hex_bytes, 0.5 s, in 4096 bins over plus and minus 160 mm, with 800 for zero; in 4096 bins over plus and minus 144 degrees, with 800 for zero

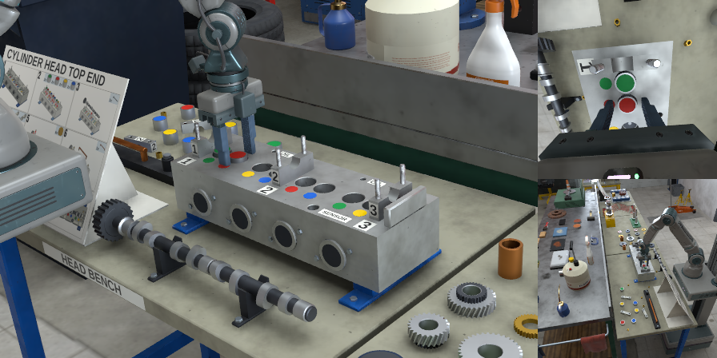R -108 581 1346, 0 100 0, 71 0 71, 49. Base. Camera 712, -4 43 90, 100 9 0

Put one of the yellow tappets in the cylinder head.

8868696028008008008AD800800800
